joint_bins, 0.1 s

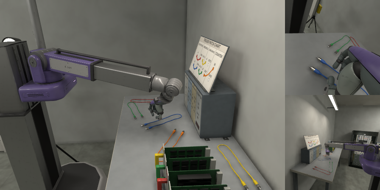R joints 23 82 290 19 -115 -140, 667 -220 63, -7 -4 -100, -52 85 0, 7, tips 17 29 104, 18 66 105, 6 37 87, -8 31 79, -18 32 70. Torso joints 704. Base. Camera 628 -1193 589, -2 93 -37, 100 0 -5

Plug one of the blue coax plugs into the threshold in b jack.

128 125 125 126 130 127 18 128 128 128 128 128 128 128 128 128 128 128 128 128 128 128 128 128 128 128
